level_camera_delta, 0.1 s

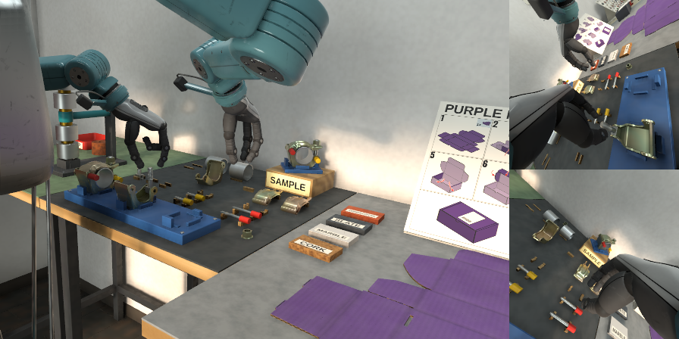R -19 201 870, -1 100 0, 60 0 80, 24, tips 14 27 124, 21 67 125, 4 67 125. L -211 229 892, 7 100 6, -98 8 -21, 14, tips 16 -26 124, 16 -67 125, 6 -43 71. Base. Camera 335, 1 25 97, 100 -6 0

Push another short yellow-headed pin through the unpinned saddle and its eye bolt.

R473527522501508499501t500500500i500500500m500500500 L475483501498500502499t500500500i500500500m500500502
